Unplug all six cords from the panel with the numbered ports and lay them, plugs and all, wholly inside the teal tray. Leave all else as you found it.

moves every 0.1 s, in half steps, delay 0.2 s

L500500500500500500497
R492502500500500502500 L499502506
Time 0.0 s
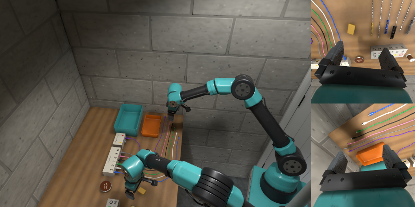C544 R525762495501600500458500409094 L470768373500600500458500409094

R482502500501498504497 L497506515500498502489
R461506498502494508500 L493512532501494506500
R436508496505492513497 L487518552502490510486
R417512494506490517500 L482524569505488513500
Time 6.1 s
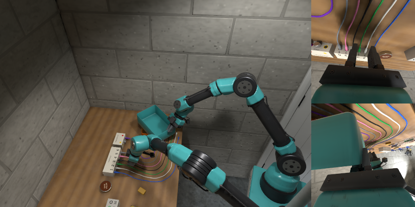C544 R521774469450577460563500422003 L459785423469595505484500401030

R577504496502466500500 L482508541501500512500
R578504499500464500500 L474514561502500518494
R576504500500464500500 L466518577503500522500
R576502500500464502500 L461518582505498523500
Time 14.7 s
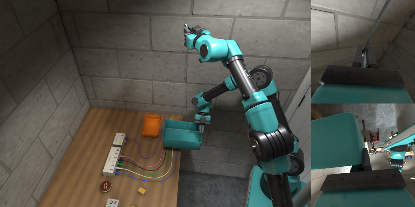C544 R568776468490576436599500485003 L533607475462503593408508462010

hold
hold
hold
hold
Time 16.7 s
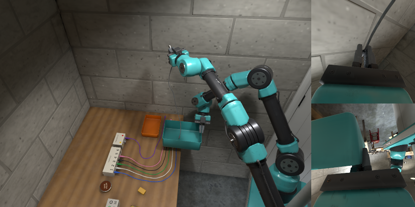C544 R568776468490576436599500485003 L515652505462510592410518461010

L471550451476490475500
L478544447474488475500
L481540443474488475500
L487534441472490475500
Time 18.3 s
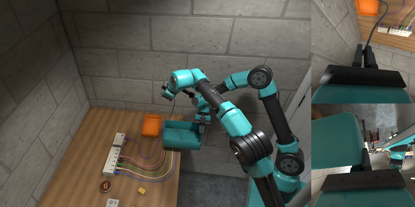C544 R568776468490576436599500485003 L513690456473585544460532414010

L576560483499472476500
L586554502499474478500
L594550520500476480500
L592542537500482482500
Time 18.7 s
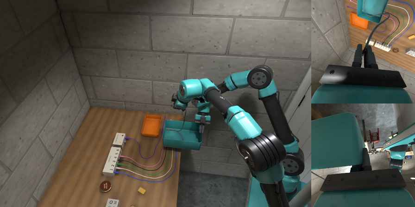C544 R568776468490576436599500485003 L529703451480590538485535408010

L589536552501484484500
L574538566499482484500
L550544571499478484500
L502550567499474484500
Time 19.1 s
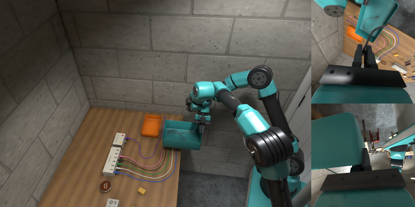C544 R568776468490576436599500485003 L549712461486593535504536407010

L453552555497472486500
L420550544496474491500
L409544534495476495500
L400544528495476495500
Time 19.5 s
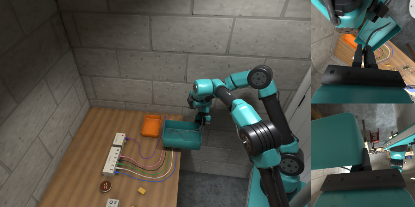C544 R568776468490577436599500485003 L546723474491595530527531409010

L400542520495476495500
L397542508495476495500
L401542495497478497500
L413546478497476497500
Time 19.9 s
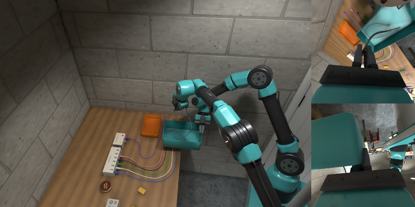C544 R568776468490577436599500485003 L524732480490597524544526414010

L442546468495474495500
L495550466494472493500
L547560471494470491500
L575564478492470490500
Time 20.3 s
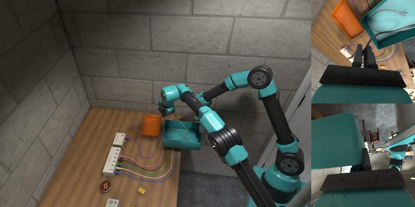C544 R568776468490576436599500485003 L508743475490598519561521424010

L574576482488472490500
L553586489486478493500
L531600493484482493500
L511604494483486496500
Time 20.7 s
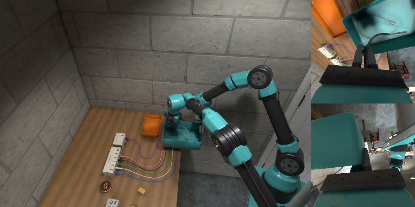C544 R568776468490576436599500485003 L523758470493599510578511438010

L501596496483490498500
L497574497487494499500
L497544497492496500500
L498518498
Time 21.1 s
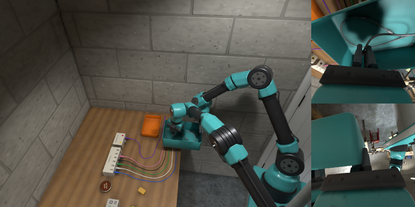C544 R568776468490577436599500485003 L525780469496600497584501445010

L500506500
hold
hold
L500500500500500500510
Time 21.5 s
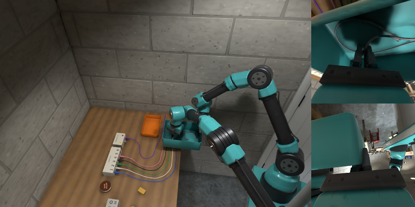C544 R568776468490576436599500485003 L525784468496600494584500446010

hold
hold
hold
L498496500
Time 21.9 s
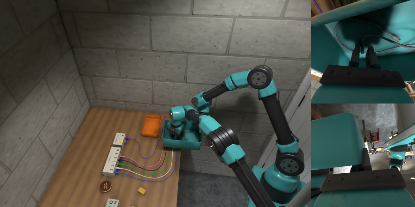C544 R568776468490576436599500485003 L525784468496600494584500446020

L496484501
L494468501
L490442502
L482420502500502500500
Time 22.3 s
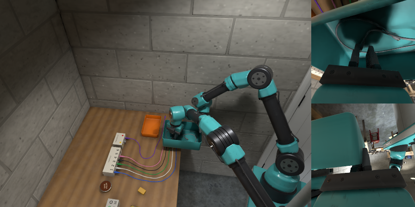C544 R568776468490576436599500485003 L524782468496600494584500446020

L466414493498508502500
L449424482497514505500
L432460472496520509500
L420492462494528511500
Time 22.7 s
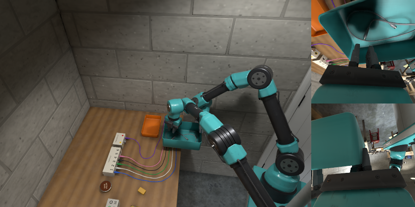C544 R568776468490576436599500485003 L519765468495600494582501443020

L413508458494532511500
L415510455495532513500
L415510457495532513500
L413508458495534513500
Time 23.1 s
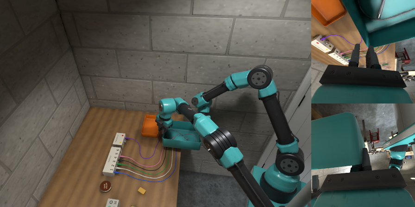C544 R568776468490576436599500485003 L501762459485599492568504427020

L415510457495532513500
L413508456495532513500
L415508459495532513500
L418510461495532513500
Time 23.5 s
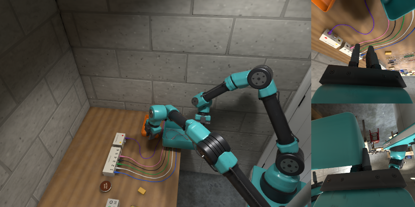C544 R568776468490576436599500485003 L482764449474596494546507412020

L423518466495530513500
L424526471495532513500
L434538480495532513500
L442552488495530513500
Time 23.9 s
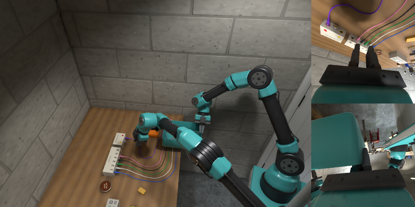C544 R568776468490576436599500485003 L464768441463593497523506403020

L450568497494532511500
L458576505494532511500
L463578508496526511500
L465574508498520509500
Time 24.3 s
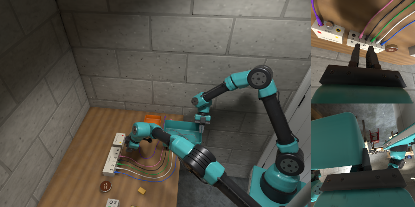C544 R568776468490577436599500485003 L451780439455589503498502400020

L469558507499512506500
L475546506
L480534504
L486528503
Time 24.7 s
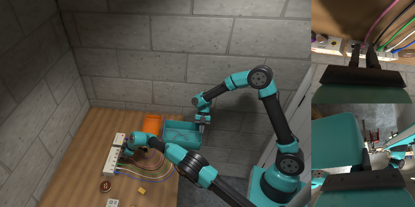C544 R568776468490577436599500485003 L444794440451587508485500401020

L492512502
L498506500
hold
L500500500
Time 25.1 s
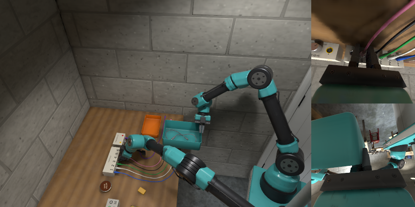C544 R568776468490576436599500485003 L441799441451587508485500401020

L500498500500500500480
L500500500
hold
hold
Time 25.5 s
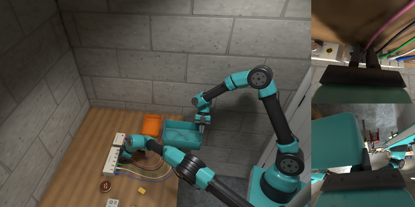C544 R568776468490576436599500485003 L441799441451587508485500401011

L500500502
L510500500
L522496497
L532482497500502502500
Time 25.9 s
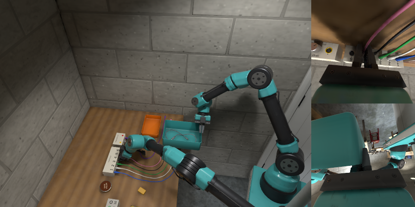C544 R568776468490576436599500485003 L442799440450586508485500401010

L530460496503506505500
L521432495508510507500
L516406499510512508500
L520396506510512510500
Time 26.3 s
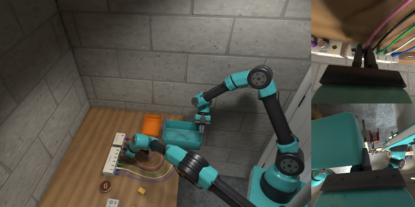C544 R568776468490576436599500485003 L448790440448584512481502402010

L529398510511514512500
L536400515511514512500
L543400517510514510500
L545404519510514510500
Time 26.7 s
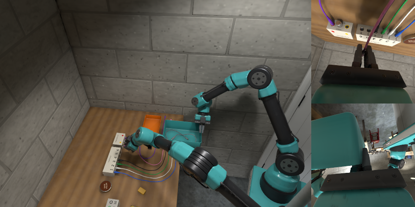C544 R568776468490576436599500485003 L454767442442578524471508405010

L545402521511514512500
L545406521511512512500
L545404521511512512500
L546404523510514510500
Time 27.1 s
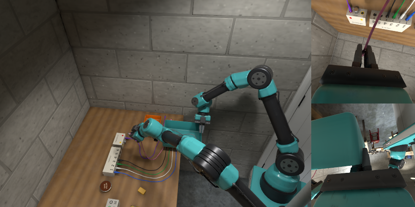C544 R568776468490576436599500485003 L464746446439570536460512409010

L547402520510514510500
L547404520511514512500
L545404521511514512500
L548404522510514510500
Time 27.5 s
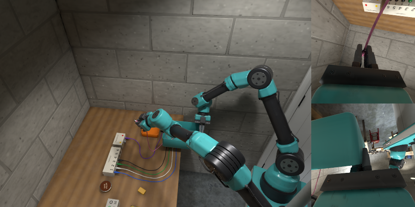C544 R568776468490576436599500485003 L474724451437562548450515415010

L547402520510512510500
L547402520511514512500
L547402520511514512500
L545404521511514512500
